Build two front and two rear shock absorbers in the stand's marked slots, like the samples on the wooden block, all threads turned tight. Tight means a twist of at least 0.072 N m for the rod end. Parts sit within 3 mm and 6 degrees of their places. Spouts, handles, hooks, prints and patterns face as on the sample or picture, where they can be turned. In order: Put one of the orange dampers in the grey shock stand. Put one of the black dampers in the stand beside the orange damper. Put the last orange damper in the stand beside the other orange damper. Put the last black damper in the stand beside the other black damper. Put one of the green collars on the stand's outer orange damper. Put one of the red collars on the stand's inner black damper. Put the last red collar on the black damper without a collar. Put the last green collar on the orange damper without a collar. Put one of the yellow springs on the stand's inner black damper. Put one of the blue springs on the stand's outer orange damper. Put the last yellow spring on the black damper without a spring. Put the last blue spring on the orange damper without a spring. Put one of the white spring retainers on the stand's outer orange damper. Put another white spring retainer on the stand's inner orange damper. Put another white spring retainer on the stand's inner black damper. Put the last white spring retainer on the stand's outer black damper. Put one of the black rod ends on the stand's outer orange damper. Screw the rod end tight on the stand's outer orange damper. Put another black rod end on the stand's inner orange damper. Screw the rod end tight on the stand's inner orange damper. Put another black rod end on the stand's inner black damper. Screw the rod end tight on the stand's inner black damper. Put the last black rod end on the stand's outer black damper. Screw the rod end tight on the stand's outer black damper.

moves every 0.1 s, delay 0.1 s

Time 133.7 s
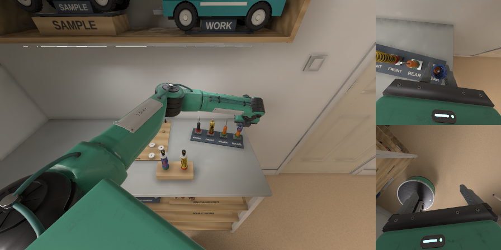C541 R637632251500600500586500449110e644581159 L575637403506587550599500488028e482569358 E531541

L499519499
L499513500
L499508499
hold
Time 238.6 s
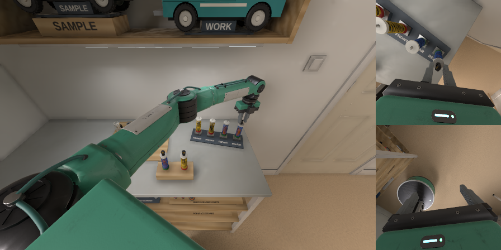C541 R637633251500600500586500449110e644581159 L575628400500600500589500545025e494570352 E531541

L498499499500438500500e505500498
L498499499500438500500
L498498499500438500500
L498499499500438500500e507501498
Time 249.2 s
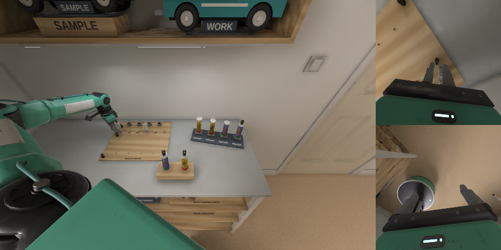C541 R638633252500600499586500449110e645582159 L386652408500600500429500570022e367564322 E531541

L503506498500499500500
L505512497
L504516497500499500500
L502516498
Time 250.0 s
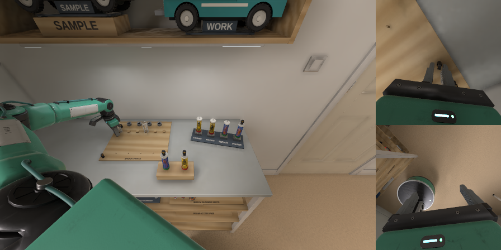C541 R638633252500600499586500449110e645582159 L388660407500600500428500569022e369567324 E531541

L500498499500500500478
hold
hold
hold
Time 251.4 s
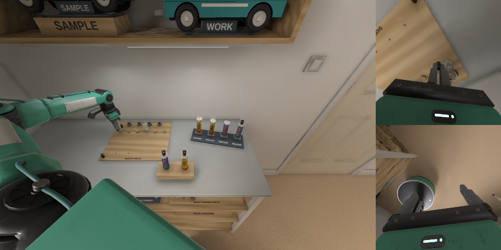C541 R638633252500600499586500449110e645582159 L397645407500600500430500571007e368564323 E531541

L562483498500506500500e512502517
L567483497500507500500
L567482498500507500500
L567484497500507499500
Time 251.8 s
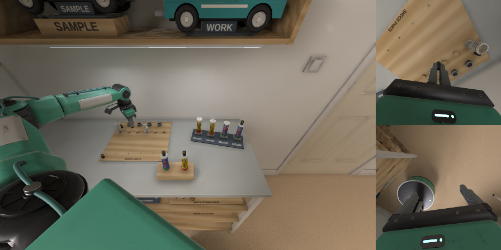C541 R638634252500600499586500449110e645582159 L424639407499600500437500578007e374566330 E531541

L566483498500506499500
L566484498500506500500e529502528
L566485498500507500500e534501530
L567484498500507500500
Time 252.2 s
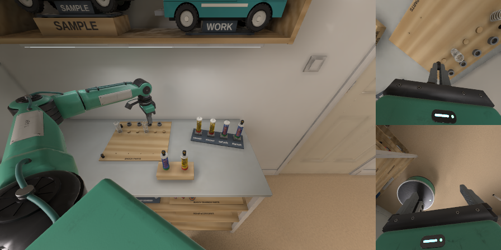C541 R638632252500600499586500449110e645582159 L452631406500600500445500583007e385567342 E531541

L567486497500507499500
L567488498500507499500
L567488498500507500500
L567488498500506500500
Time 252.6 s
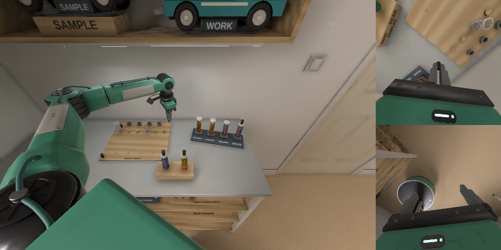C541 R638632252500600499586500449110e645582159 L480626406500600500453500588007e403569353 E531541

L567490498501506499500
L567491498501507499500e555497519
L567491498500507500500
L567491498500507500500
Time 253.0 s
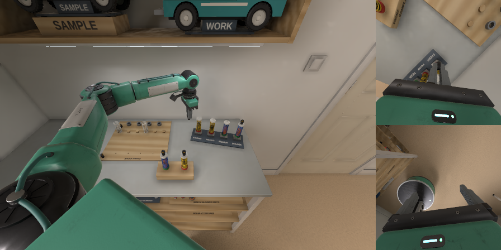C541 R638633251500600500586500449110e644582159 L509623405500600500462500593007e426569361 E531541

L567493497500507500500
L567493498501507499500
L565493498501506499500
L558493498501506499500e561494497
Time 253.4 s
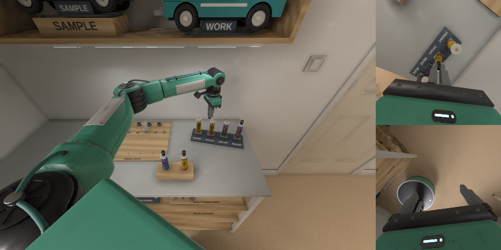C541 R638633251500600499586500449110e644582159 L537620405500600500471500596007e453569364 E531541

L549494499501505500500e556492494
L536497499500504500500
L525500499500503499500
L512504500
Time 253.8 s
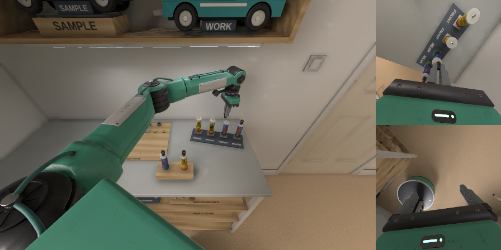C541 R637633251500600500586500449110e644581159 L554619404500600500478500597007e471566361 E531541

L504507500
L499506500
L498504499
L498501499
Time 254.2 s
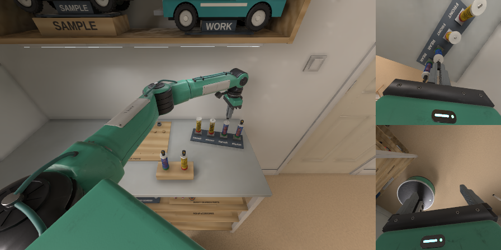C541 R637633251500600500586500449110e644581159 L556621404500600500478500598007e473568361 E531541

hold
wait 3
L497499500
hold
hold
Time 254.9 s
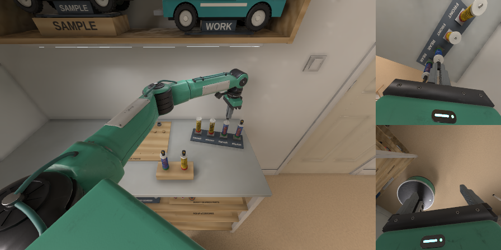C541 R637633251500600500586500449110e644581159 L555621405500600500478500597007e472568361 E531541

hold
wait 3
L498501499
L499503499
L499504499
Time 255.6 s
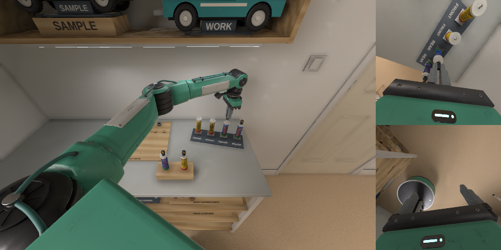C541 R637633251500600500586500449110e644581159 L555622405500600500478500597007e472568361 E531541

L499504499
L499504499
L498504500
L498504500
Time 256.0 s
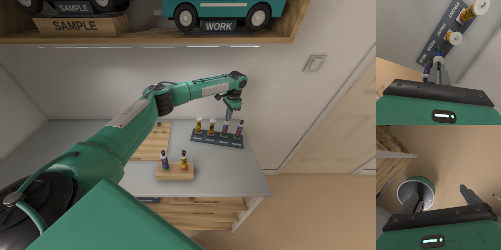C541 R637633251500600500586500449110e644581159 L555624404500600500478500598007e472570361 E531541

L498504500
L499504499
L499505499
L499503499
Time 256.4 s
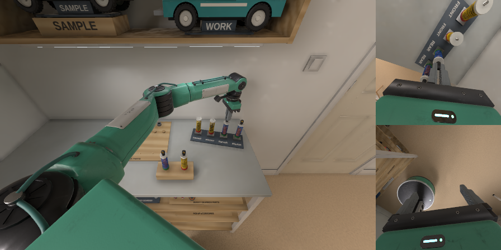C541 R637633251500600500586500449110e644581159 L556626404500600500478500597007e472571361 E531541

L498499499
hold
hold
hold
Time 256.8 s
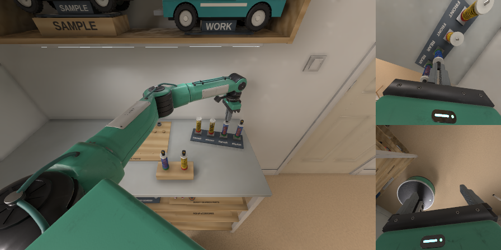C541 R637633251500600500586500449110e644581159 L555626404500600500478500597007e472571361 E531541

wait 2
L499499500500516500500
L499499500500533500500
L498499499500547500500
L498499499500556500500e502498499
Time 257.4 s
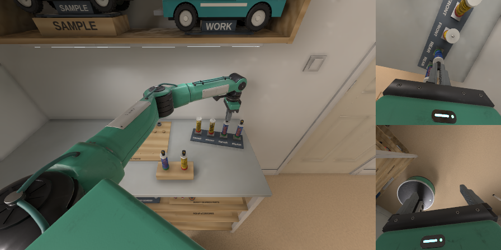C541 R637633251500600500586500449110e644581159 L555626404500600500509500600007e472571361 E531541

L498499500500561500500
L498499500500562500500
L498499500500561500500e504499499
L498499500501561500500
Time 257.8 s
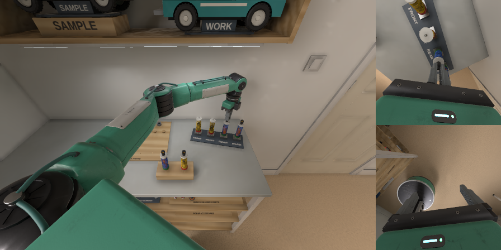C541 R637633251500600500586500449110e644581159 L555626404500600500582500557007e473570361 E531541

L498499500501556500500
L498500500501549500500e501498499
L498500500501536500500
L498500500500524499518
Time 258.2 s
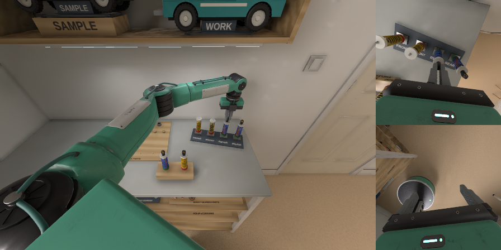C541 R637633251500600500586500449110e644581159 L555627404500600500599500484007e472570361 E531541

L498500500500512499500
L499499500
hold
hold
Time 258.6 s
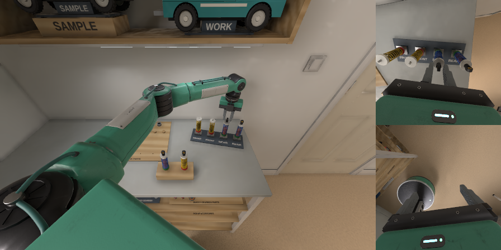C541 R637633251500600500586500449110e644581159 L555627405500600500595500469025e472570361 E531541

hold
hold
L498499499500475500500
L498499499500450500500e504500500
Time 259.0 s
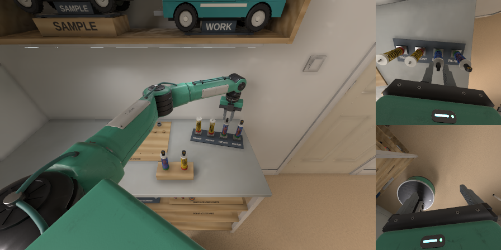C541 R637633251500600500586500449110e644581159 L555627404500600500598500482025e472570361 E531541

L498499500500440501500
L499499500500439500500
L499500499500438500500e505502499
L498499499500438500500
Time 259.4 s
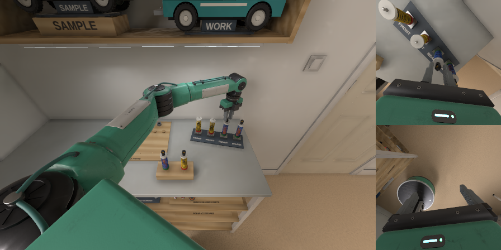C541 R637633251500600500586500449110e644581159 L555627405500600500576500565025e472570361 E531541

L498498499500439500500
L498499499500439500500e503503499
L499500500500438500500
L499499500500438500500e505501499
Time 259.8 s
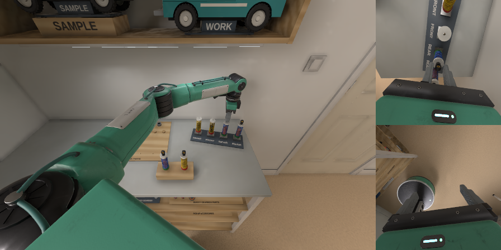C541 R637633251500600500586500449110e644581159 L555627405500600500497500600025e472571361 E531541

L499500499500438500500
L498499499500438500500
L498499499500438500500e504502499
L498499500500438500500
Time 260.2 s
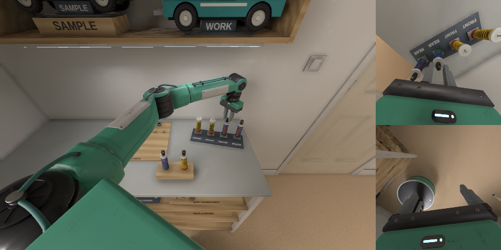C541 R637633251500600500586500449110e644581159 L555627404500600500420500560025e472572360 E531541

L499499500500438500500
L499500499500438500500e505501499
L499499499500438500500
L498498500500438500500
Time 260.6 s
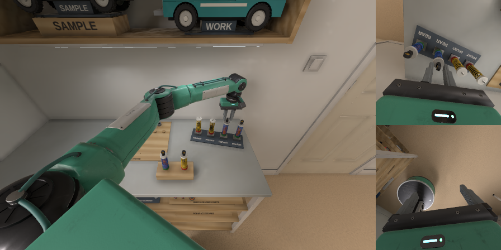C541 R637633251500600500586500449110e644581159 L555627405499600500403499475025e473572360 E531541

L498499499500438500500
L498499499500440500500e502502499
L499499499500451500500
L499499500501464500475
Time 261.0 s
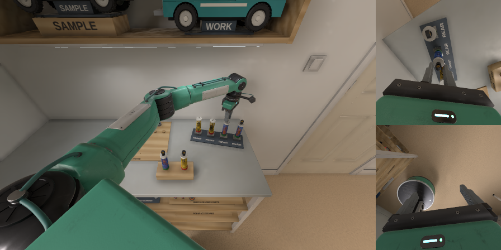C541 R637633251500600500586500449110e644581159 L555627405500600499453499412025e473574360 E531541

L499499499501481500500
L498499499500493500500
hold
L498500500500504499500
